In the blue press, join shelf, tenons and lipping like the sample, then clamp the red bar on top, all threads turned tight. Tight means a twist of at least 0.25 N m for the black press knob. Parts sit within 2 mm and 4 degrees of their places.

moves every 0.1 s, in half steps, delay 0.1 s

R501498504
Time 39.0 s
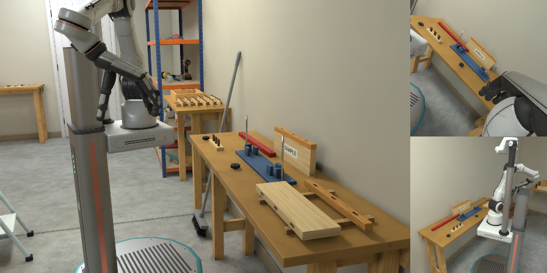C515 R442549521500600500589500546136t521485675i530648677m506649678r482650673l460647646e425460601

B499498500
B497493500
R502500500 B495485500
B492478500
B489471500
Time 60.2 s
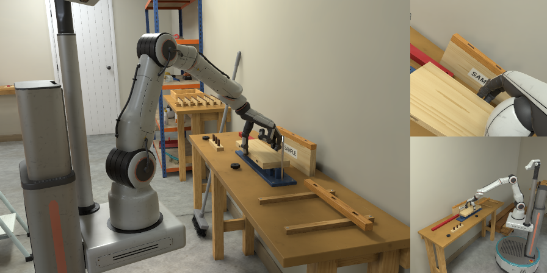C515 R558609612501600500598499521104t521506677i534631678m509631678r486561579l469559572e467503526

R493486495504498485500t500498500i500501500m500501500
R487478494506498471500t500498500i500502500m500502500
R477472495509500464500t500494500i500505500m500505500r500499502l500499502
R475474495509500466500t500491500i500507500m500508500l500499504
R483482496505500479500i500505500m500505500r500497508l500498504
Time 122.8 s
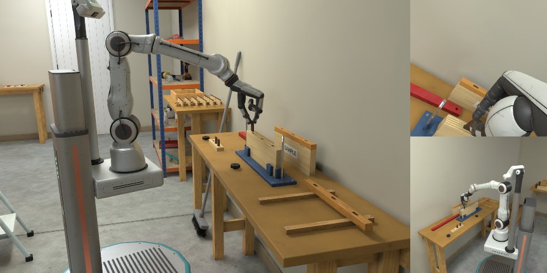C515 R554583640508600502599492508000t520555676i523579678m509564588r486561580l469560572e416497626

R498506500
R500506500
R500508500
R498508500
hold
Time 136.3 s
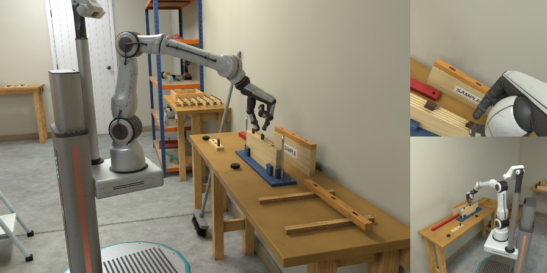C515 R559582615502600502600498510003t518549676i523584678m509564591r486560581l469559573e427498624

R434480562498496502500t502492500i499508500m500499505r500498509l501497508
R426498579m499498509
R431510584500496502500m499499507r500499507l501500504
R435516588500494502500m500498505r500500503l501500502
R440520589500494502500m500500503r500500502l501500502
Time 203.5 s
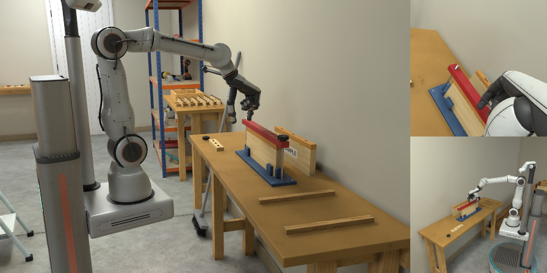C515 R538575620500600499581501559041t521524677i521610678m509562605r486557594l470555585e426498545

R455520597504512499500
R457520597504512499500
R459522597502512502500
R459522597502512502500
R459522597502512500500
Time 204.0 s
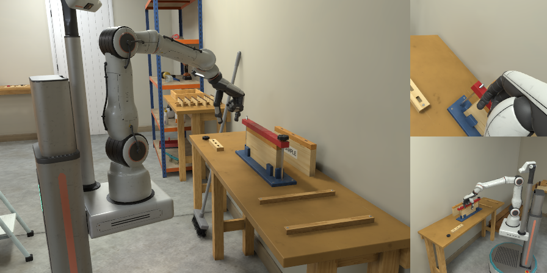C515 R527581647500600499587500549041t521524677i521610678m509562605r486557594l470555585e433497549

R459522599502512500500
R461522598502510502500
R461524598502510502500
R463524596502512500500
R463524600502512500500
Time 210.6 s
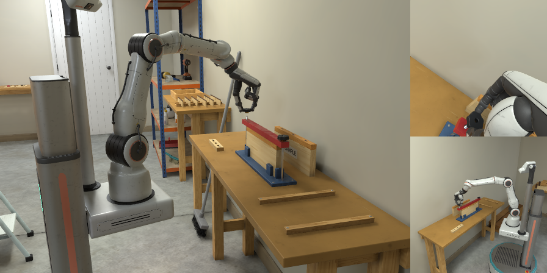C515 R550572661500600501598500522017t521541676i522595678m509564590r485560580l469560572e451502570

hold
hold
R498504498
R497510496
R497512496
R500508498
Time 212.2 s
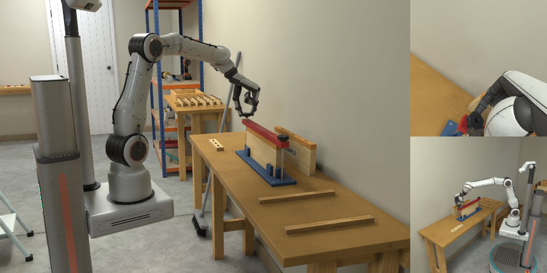C515 R550578661500600500598500521017t521541676i522595678m509564590r485560580l469560572e452502571

R500504498
hold
R498498498
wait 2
Rt501507498i501492498
Rt501500500i500499500
Rt500499500i500501500
Rt500499500i500502500
Rt500498500i500502500
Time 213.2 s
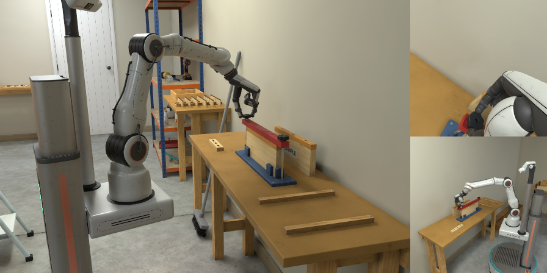C515 R550579661500600500598500521020t521539677i522597678m509564590r485560580l469560572e452502571

Rt500497500i500502500
Rt500494500i500504500m500499506r500500504l501498504
Ri500503500m500498510r500498505l500498504
R499498496i500501500m500498511r501496506l501497508
Rm500500508r500498508l500499505
R495496497500496500500m500499504l501500505
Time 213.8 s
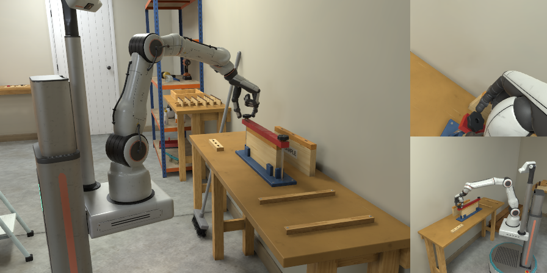C515 R550579661500600500598500521027t521533677i522601678m509562599r486558585l469557577e452502571

R487494494500490500500t501499500m500500503r500501505l500500502
R483492478500488500500m499500503r500500503l501500502
R486494454500488500500r500500503l500500502
R512498458500488500500i500495499l501500502
R557498492502486502500i500492499
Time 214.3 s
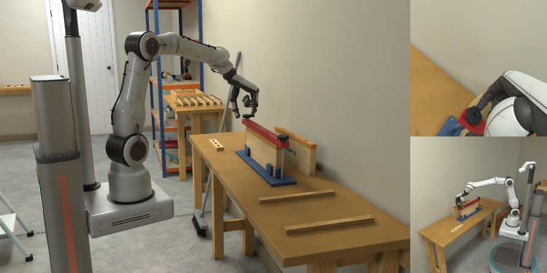C515 R547578657500600500595500530030t521533676i521607679m509561605r486557593l469557582e448500566

R556500527500486502500l501499501
R505500540500488500500i500499500
R470498549502488498500l500499501
R478496560502488498500t505503500
R473498540500486500500t505506500
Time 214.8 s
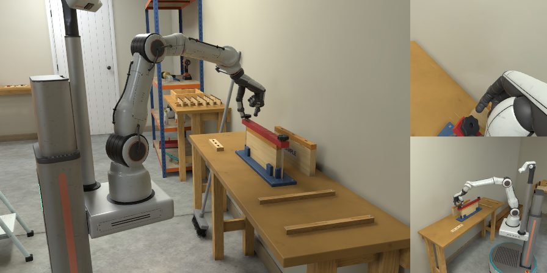C515 R553578662500600500591500542032t518528677i522600678m508561605r486557594l470556584e454502570

R441500494500486500500t504508500
R446496459502488500500t501504500
R498494454504488499500t499500500
R534500453502486502500
R532500437498486502500t499498500
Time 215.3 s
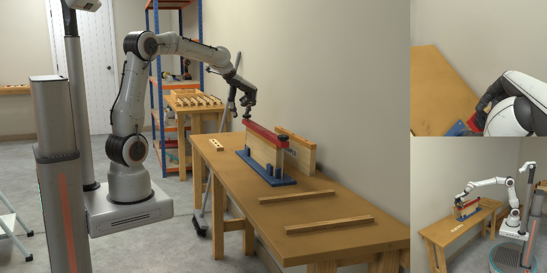C515 R545578662501600501585499553026t523534677i523602678m508562605r486557594l470555585e449500566

R532500455500488502500i499494499
R556500508500488500500i499492499
R544500542498488500500
R491502540498488500500i500499500
R457496536502488498500
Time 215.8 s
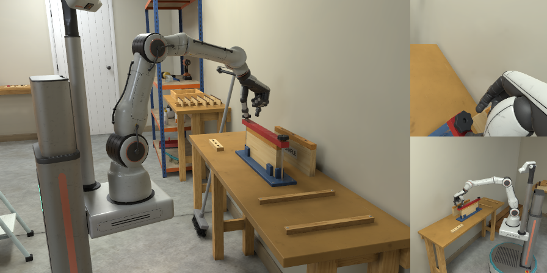C515 R557579660499600499577501564027t521532677i521600678m508561605r486557594l470555585e456503568

R457496552504488499500t504503500i500501500
R462498530502486500500t505506499
R446500473500486500500t504508499
R462496445502488500500t501503499i500499500
R512494456502488500500t499500500
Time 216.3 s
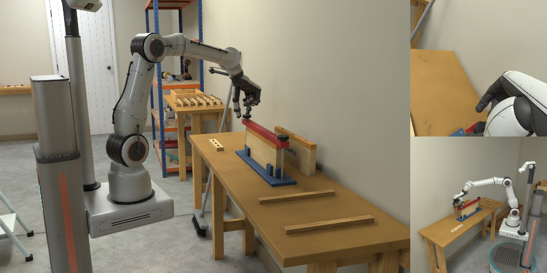C515 R545579665500600499568501574027t522533676i522601678m508561605r486557594l470555585e452501567

R548500465500486502500t499499500
R547502449498486502500
R542500468500488502500i499495499
R548498526500488502500i499493499
R528500555498488500500
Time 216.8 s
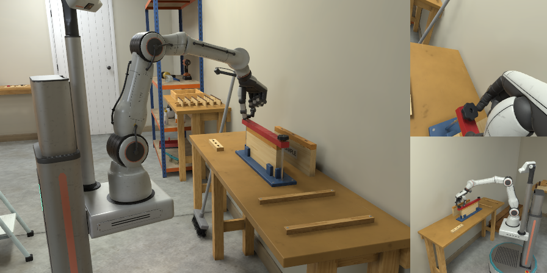C515 R553578655500600501557499582027t522533676i522602678m508561605r486557594l470555585e455501565

R479502537498488500500i500499500
R446496522502488500500
R445496538504490499500
R452498521502492500500t505505500
R453500464t504508500
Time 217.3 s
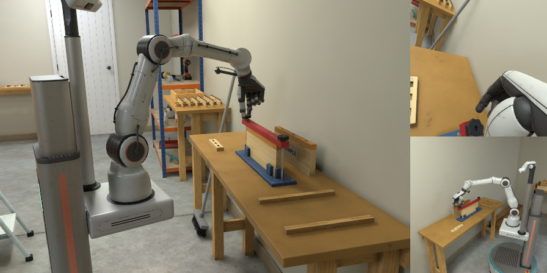C515 R549578666500600500547500588033t519527677i522600678m508561605r486557594l470555585e458503570

R477498437t501503500
R523496459
R551500477t499499500
R553502460
R547500475t499499500
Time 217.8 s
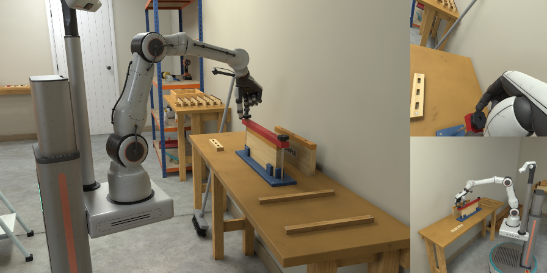C515 R548578659500600501545499589028t522534677i522605679m508562606r486557594l470555585e455502566

R545498530i499492499
R520500556i500496500
R472502532i500499500
R446496520
R446496536
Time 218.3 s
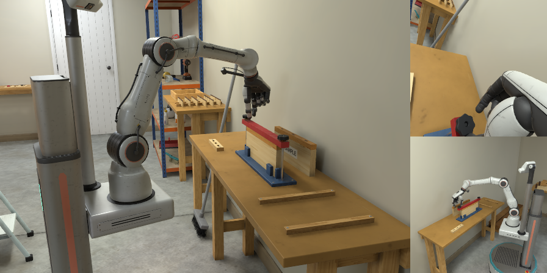C515 R555579663499600500546501589029t517531677i522600678m508561605r486557594l470555585e462505570

R463498541t506505500
R485500522t504508499
R497498505t502507499
Rt500501500
Rt499499500
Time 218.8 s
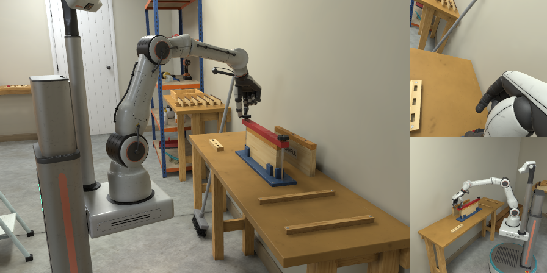C515 R547579669499600500546500589025t523535676i522600678m508561605r486557594l470555585e458504571

R487498478
R467498440t499499500
R481496432
R525496462
R552502479
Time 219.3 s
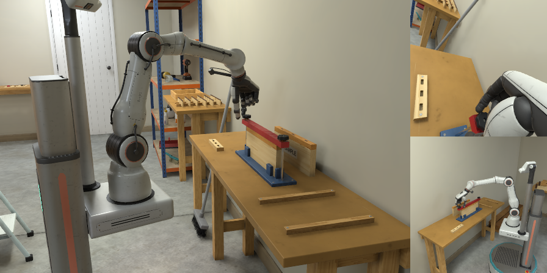C515 R544578659500600501546499589027t522533677i522601678m508561605r486557594l470555585e452501564

R555502460
R547502475
R543500532i499492499
R520500558
R474500534i500499500
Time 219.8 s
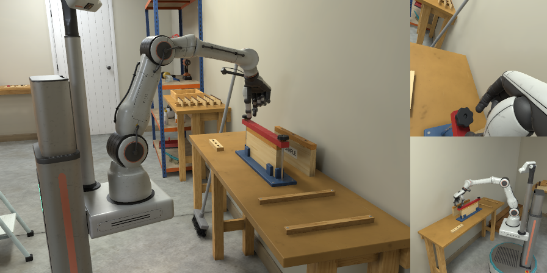C515 R557579661499600501546500589027t522533677i521600678m508561605r486557594l470555585e461504568

R446496520
R446496536
R452498521t505505500
R453500466t504508499
R477498439t501504500
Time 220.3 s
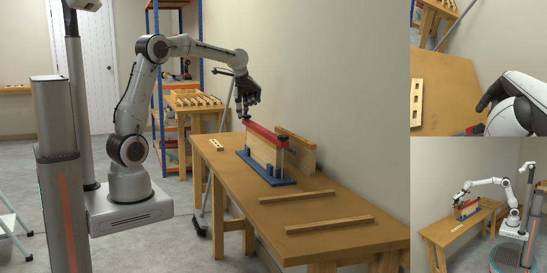C515 R545579666500600500546500589027t522532677i522600678m508561605r486557594l470555585e457503569

R525496462t499500500
R552500479
R553500460
R545500476t500499500i499495499
R545500532i499492499
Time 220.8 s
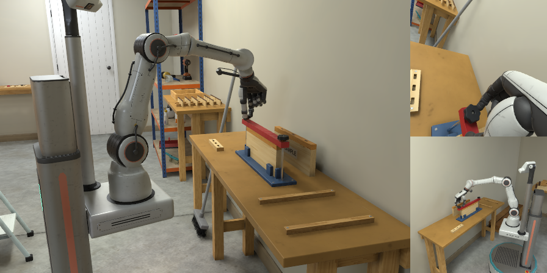C515 R552579655500600501546500589029t521533677i521605679m508562605r486557594l470555585e457502565

R522500558
R472502532i500499500
R446496518
R444496536
R454498520t505505500
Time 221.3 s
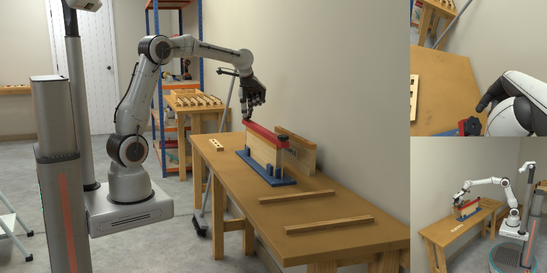C515 R550579664499600500546500589032t518528677i522600678m508561605r486557594l470555585e460504569

R453500466t504507499
R477496439t501503500
R525496462t499500500
R554500478
R555502460t499499500
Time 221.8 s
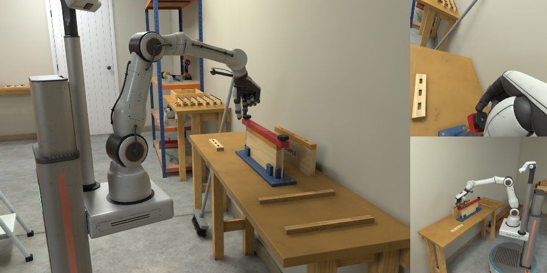C515 R547579659500600501545499589028t522534677i522603679m508562605r486557594l470555585e453501565

R545502476
R545500532i500492499
R522500558
R474500534i500499500
R446496520
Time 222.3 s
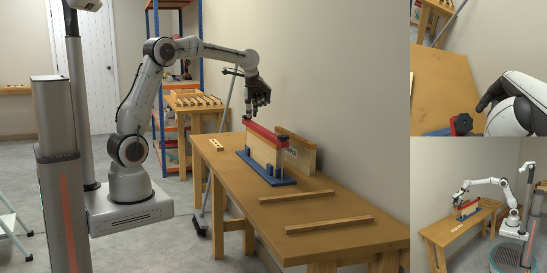C515 R556580663499600500546501589028t519531677i522600678m508561605r486557594l470555585e463505570

R444496536t504502500
R452498521t505505500
R453500466t504507499
R477498439
R523496462t499500500
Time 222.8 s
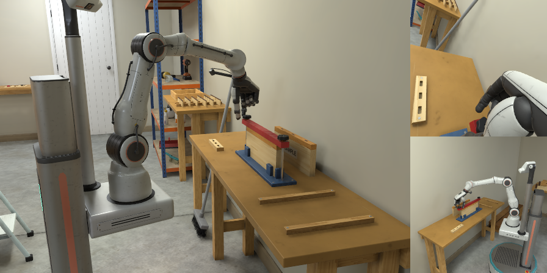C515 R543579661500600500546500589026t522534677i522600678m508561605r486557594l470555585e454502566

R552500479t499499500
R555502460i498498499
R547500475i499494499
R545498532i500491499
R522500558
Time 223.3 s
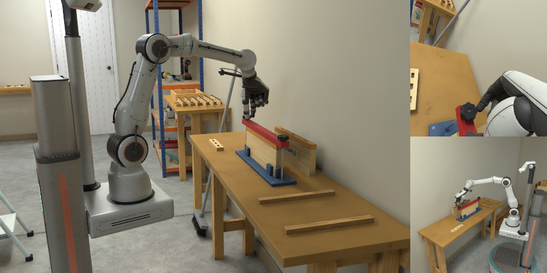C515 R555579656499600501546500589027t522533676i521601678m508561605r486557594l470555585e458503566

R475502536i500499500
R446496520i500501500
R444496536
R463498541t505505500
R485500524t504507500
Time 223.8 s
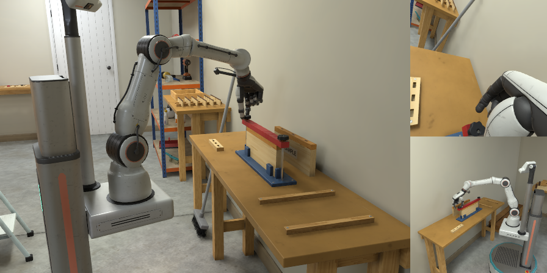C515 R548579667499600500546500589032t520528677i522600678m508561605r486557594l470555585e459504570

Rt502507499
Rt500501500
Rt499499500
R487498476
R467498438
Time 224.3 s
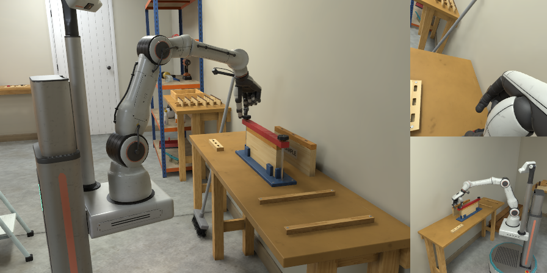C515 R547580669499600500546500589026t522534677i522601678m508562605r486557594l470555585e459504571

R481496432t499499500
R525496464
R552502479
R553502460
R547500477i499494499
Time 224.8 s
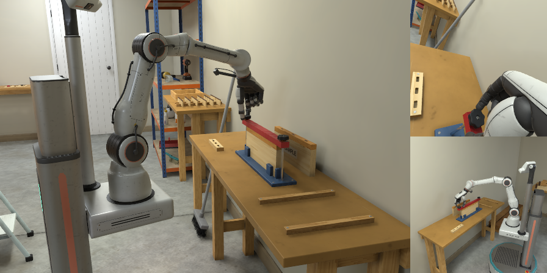C515 R550579658500600501545500589030t521533677i522606679m508562606r486557594l470555585e455502565

R545498532i499491499
R520500556
R474502532i500499500
R446496520
R446496536t504502500
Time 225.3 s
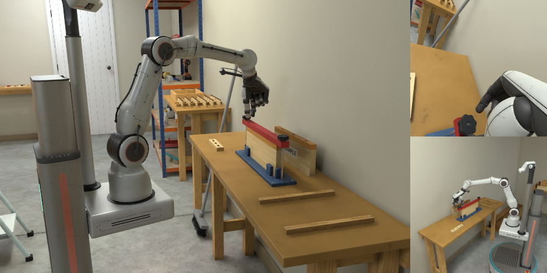C515 R553580663499600500546501589029t517530677i521600678m508561605r486557594l470555585e462505570

R452498521t506505500
R453500466t506508499
R478496440t502504499
R523496462t499500500
R546500496
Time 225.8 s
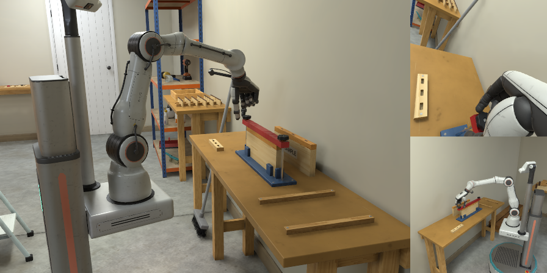C515 R543579659500600501546499589026t523534676i522602678m508561605r486557594l470555585e452501564

R537502507
R515498508
hold
R500498500
hold
